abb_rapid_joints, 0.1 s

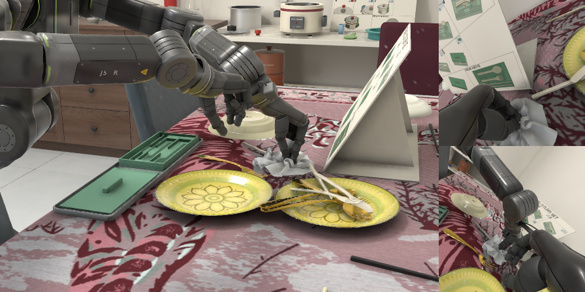R joints 65 80 -68 114 112 -32 -37, 461 -253 887, 21 27 -94, 57 75 34, 19, tips 15 30 125, 24 64 126, 6 64 125, -10 40 66, -22 39 60. L joints 80 -14 -90 49 38 -81 91, 591 -119 775, 0 0 -100, -94 -35 0, 0, tips 15 -41 125, 24 -50 126, 3 -46 125, -10 -43 56, -22 -42 51. Torso joints 227. Base. Camera 479 -1302 1197, -3 95 -32, 100 3 -1
T_ROB_R: MoveAbsJ [65.1,79.6,-68.2,114.1,111.6,-32.3,-36.6], vmax, fine, tool0;
T_ROB_R: g_MoveTo 18.7;
T_ROB_R: Set_thumb [15.0,30.0,124.6];
T_ROB_R: Set_index [23.6,63.7,125.6];
T_ROB_R: Set_middle [6.3,63.6,125.4];
T_ROB_R: Set_ring [-9.7,40.3,66.2];
T_ROB_R: Set_little [-21.6,38.8,59.9];
T_ROB_L: MoveAbsJ [79.8,-14.2,-90.4,49.4,38.4,-81.0,90.7], vmax, fine, tool0;
T_ROB_L: g_MoveTo 0.0;
T_ROB_L: Set_thumb [15.1,-41.0,125.0];
T_ROB_L: Set_index [24.5,-50.5,125.8];
T_ROB_L: Set_middle [3.1,-46.0,125.1];
T_ROB_L: Set_ring [-10.4,-42.6,56.1];
T_ROB_L: Set_little [-21.9,-42.0,50.9];
Set_torso [226.8];
Set_base [0.0,0.0,0.0];

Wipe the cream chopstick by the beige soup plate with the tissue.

T_ROB_R: g_MoveTo 19.1;
T_ROB_R: Set_thumb [15.2,29.2,124.1];
T_ROB_R: Set_index [23.6,63.5,125.4];
T_ROB_R: Set_middle [6.3,64.0,125.3];
T_ROB_R: Set_ring [-9.8,40.4,66.6];
T_ROB_R: Set_little [-21.3,39.3,59.8];
T_ROB_L: MoveAbsJ [79.7,-10.0,-90.3,57.0,37.9,-83.6,92.8], vmax, fine, tool0;
T_ROB_L: Set_thumb [17.2,-60.3,117.5];
T_ROB_L: Set_index [21.2,-41.2,122.2];
T_ROB_L: Set_middle [4.8,-39.2,121.0];
T_ROB_L: Set_ring [-10.1,-42.2,56.2];
T_ROB_L: Set_little [-21.4,-41.7,50.4];
Set_base [0.0,-0.1,0.0];
